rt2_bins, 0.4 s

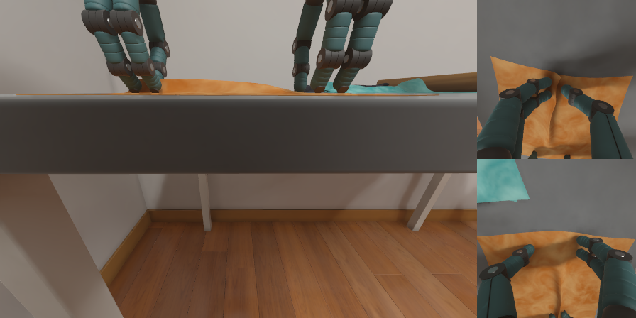R 389 -90 18, -1 0 -100, -100 -1 1, 65, tips 0 -43 146, 12 39 147, -12 39 147. L 392 109 17, -1 0 -100, 100 1 -1, 14, tips 0 16 146, 12 -16 147, -12 -15 147. Base. Head 0 23. Camera 176 0 2, 92 0 -39, 0 -100 0

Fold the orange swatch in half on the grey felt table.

0 128 128 137 128 128 128 130 128 135 128 128 126 128 128 125 128 127 128 142 128 127 128 255 128 125 128 128 132 128 128 131 128 128 128 128 128 128
